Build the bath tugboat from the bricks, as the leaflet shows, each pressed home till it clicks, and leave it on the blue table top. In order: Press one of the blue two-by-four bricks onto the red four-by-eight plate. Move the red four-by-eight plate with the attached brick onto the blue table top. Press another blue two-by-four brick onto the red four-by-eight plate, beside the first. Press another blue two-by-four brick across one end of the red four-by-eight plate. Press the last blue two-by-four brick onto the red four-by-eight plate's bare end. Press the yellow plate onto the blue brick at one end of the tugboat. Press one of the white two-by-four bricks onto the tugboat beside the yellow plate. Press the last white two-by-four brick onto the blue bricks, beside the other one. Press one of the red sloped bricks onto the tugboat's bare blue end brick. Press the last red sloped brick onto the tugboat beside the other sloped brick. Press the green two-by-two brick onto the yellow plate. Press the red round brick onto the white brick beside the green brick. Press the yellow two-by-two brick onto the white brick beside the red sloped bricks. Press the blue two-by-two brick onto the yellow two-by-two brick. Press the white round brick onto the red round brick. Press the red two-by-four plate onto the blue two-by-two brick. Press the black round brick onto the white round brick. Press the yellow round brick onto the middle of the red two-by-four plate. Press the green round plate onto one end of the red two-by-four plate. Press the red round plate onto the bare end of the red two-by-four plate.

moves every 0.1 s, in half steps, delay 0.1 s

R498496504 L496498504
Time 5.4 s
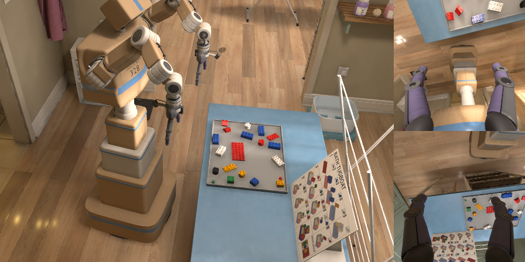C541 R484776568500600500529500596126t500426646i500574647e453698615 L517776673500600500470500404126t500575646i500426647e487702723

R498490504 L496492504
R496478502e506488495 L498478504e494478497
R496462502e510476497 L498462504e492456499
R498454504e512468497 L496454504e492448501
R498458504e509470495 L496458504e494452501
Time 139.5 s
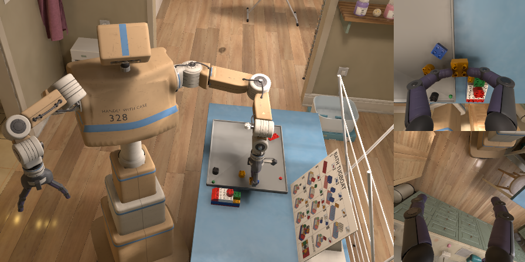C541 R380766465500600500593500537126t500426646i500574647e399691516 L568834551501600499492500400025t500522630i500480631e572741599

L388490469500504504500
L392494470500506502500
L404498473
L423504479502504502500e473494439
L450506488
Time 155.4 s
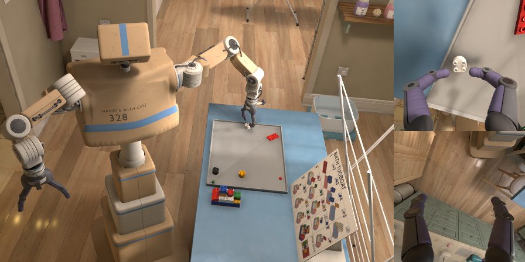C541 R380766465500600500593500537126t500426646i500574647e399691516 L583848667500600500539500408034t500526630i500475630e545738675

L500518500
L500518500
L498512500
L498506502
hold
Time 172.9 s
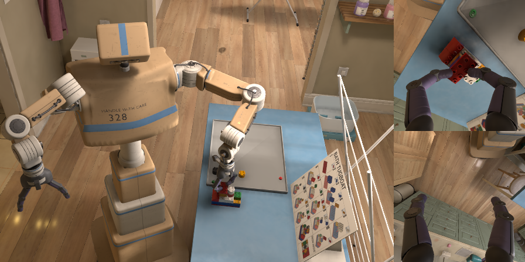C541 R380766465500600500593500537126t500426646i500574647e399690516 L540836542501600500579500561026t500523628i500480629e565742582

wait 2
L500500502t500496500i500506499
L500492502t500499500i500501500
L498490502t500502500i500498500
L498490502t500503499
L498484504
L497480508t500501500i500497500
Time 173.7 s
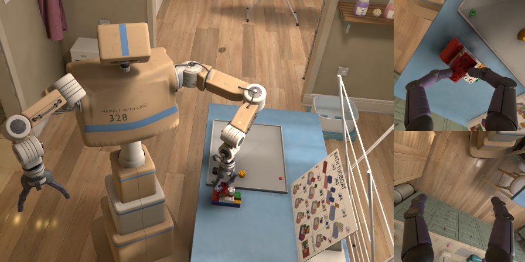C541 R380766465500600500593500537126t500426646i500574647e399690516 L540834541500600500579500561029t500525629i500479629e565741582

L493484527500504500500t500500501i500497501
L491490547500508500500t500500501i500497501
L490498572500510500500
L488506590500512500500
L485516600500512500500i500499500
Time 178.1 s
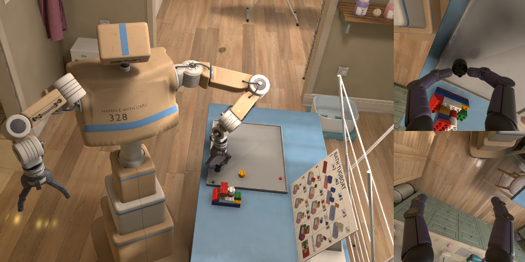C541 R380766465500600500593500537126t500426646i500574647e399690516 L538841579500600499589500546025t500522630i500480631e573746610

L547444432502490500500
L541450423500488500500e495468456
L532456412500488500500
L524462409500488498500e488472429
L512468410500488498500e481470424
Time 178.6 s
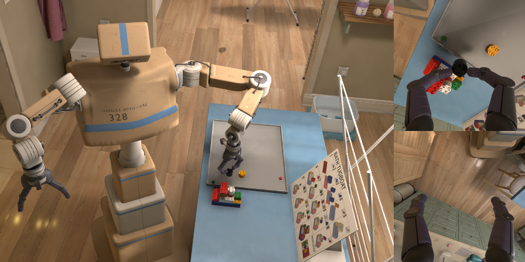C541 R380766465500600500593500537126t500426646i500574647e399690516 L549829557499600500583500555025t500522630i500480631e572737599

L502474413500490498500e475478422
L494482430500492500500e474490435
L492492449500494500500e482498452
L493506473498496498500e486504469
L497514492
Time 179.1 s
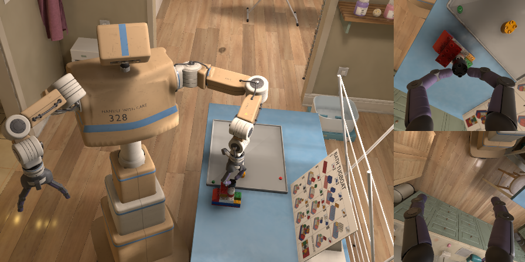C541 R380766465500600500593500537126t500426646i500574647e399690516 L548827540500600501579500561025t500522630i500480631e567734585

hold
L498502504
hold
hold
L500502500498500502500
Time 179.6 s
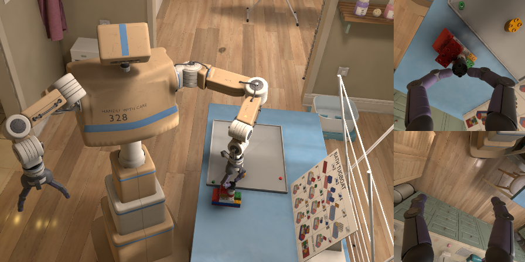C541 R380766465500600500593500537126t500426646i500574647e399690516 L548828541500600500579500561025t500522630i500480631e567735585

L500506502496498502500
L498508502
L498508502
L496504502
L494502503
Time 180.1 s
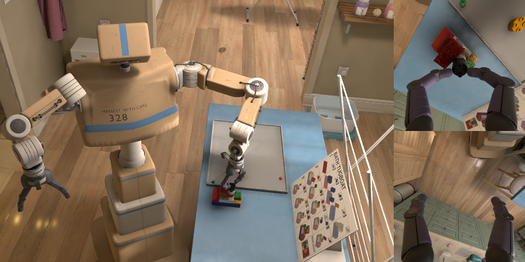C541 R380766465500600500593500537126t500426646i500574647e399690516 L549831540499600498579502562025t500522630i500480631e567737586

hold
L496502502
L498506502
L498512502
L498516502
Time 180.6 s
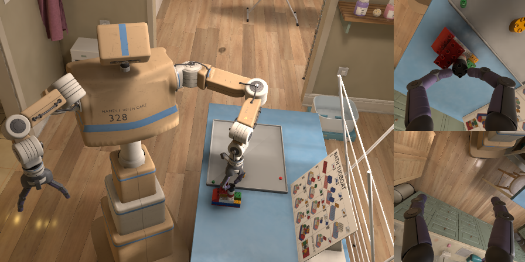C541 R380766465500600500593500537126t500426646i500574647e399690516 L548832540499600498579502562026t500522629i500480630e567738586

L498518502
hold
hold
hold
L498502502t500496500i500506499
L498494502t500500501i500501500
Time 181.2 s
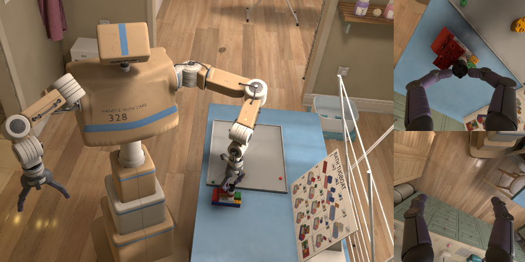C541 R380766465500600500593500537126t500426646i500574647e399691516 L548833540499600498579502562026t500523628i500480629e567738585

L498492502t500502500i500498500
L498490502
L498482504i500497500
L501478508t500501501i500496501
L509478523t500501501
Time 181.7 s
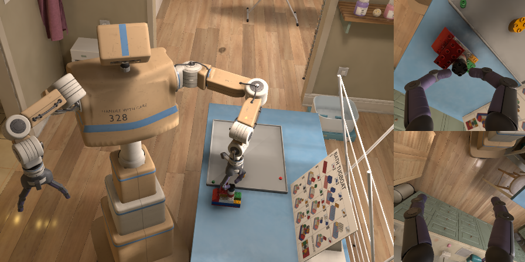C541 R380766465500600500593500537126t500426646i500574647e399690516 L548830541499600498579502562031t500525629i500477629e568737586

L517482542500498500500
L528494567502496500500
L538510584502496500500
L543524592502496500500
L541534592502494500500
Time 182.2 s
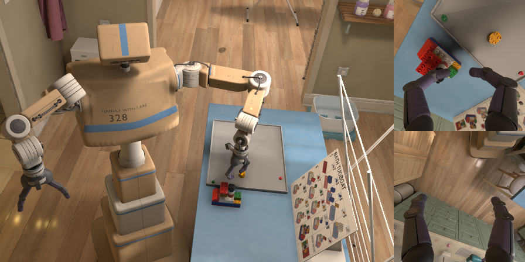C541 R380766465500600500593500537126t500426646i500574647e399690516 L557831558499600499577501564034t500526629i500475630e573738604

L538542588
L534548581502496498500
L525550563
L517548542500498500500
L509538523
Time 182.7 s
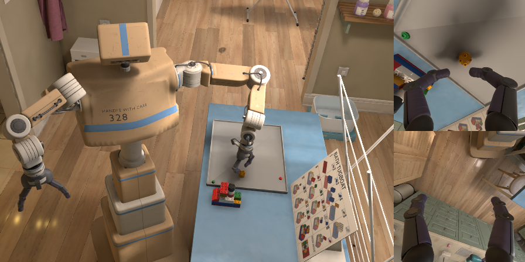C541 R380766465500600500593500537126t500426646i500574647e399690516 L566844577499600500575500566034t500526629i500475630e574743619

L501522510e501500492
L498508504e501496488
Le500500496
hold
L498498502
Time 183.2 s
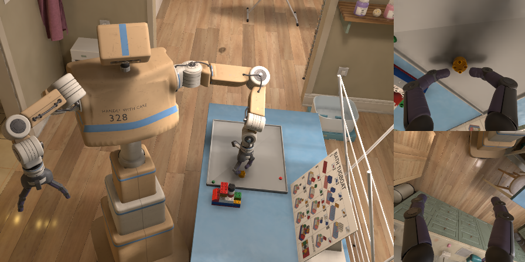C541 R380766465500600500593500537126t500426646i500574647e399690516 L566847578499600500575500567034t500526629i500475630e574743619

L498498500
L496498500
L496506500500498498500
L496512500
L498512500
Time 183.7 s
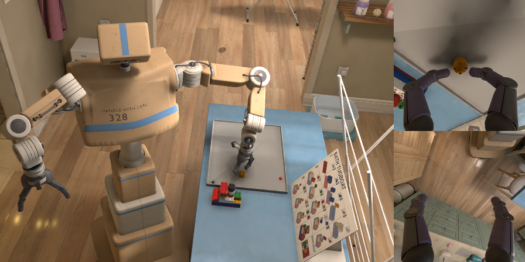C541 R380766465500600500593500537126t500426646i500574647e399690516 L566849578500600500574500567034t500526629i500475630e574744618

L498508500
L498504502
hold
hold
Lt500494501i500504501
hold
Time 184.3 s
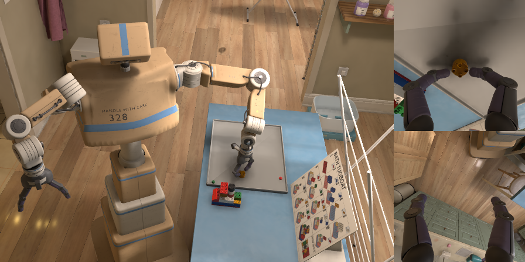C541 R380766465500600500593500537126t500426646i500574647e399690516 L566851578500600500574500567032t500525630i500476630e574744618

Li500505500
Lt500502500i500502500
Lt500500499i500504498
Lt500498498i500505497
L496496500i500506497
L496488500t500497498i500505498
L496478500t500496498i500506498
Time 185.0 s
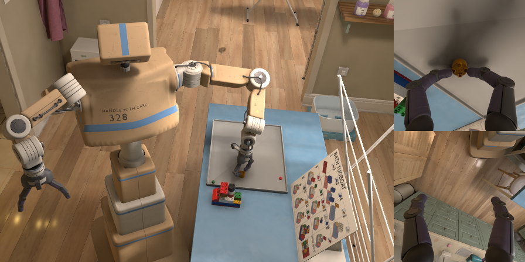C541 R380766465500600500593500537126t500426646i500574647e399690516 L566851578500600500574500567026t500522630i500480630e574744618

L488462497t500495498i500507498
L477448489500502500500i500508497
L457438477
L442436464500502500500t500493497i500510496
L434440449502504500500
